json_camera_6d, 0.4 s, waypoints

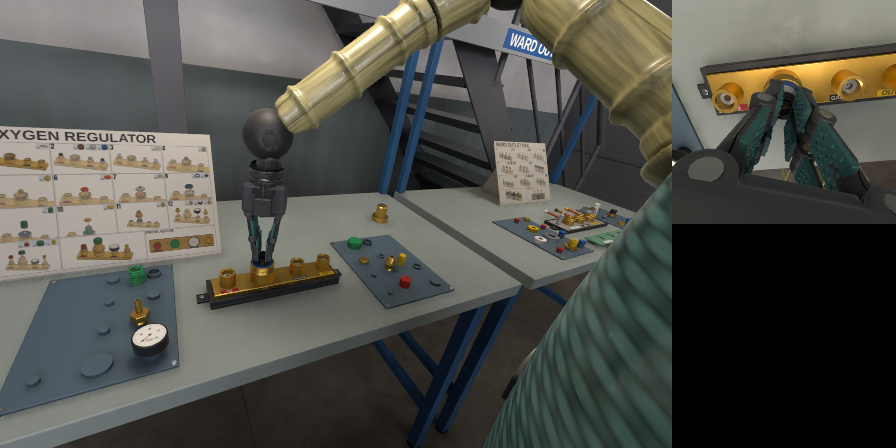R -151 49 633, -14 89 44, 99 10 12, 13. Camera 1334, 14 -88 -45
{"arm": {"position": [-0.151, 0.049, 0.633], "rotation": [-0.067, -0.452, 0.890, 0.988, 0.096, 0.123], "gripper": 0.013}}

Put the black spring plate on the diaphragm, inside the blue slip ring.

{"arm": {"position": [-0.155, 0.063, 0.640], "rotation": [-0.068, -0.454, 0.889, 0.987, 0.100, 0.126], "gripper": 0.009}}
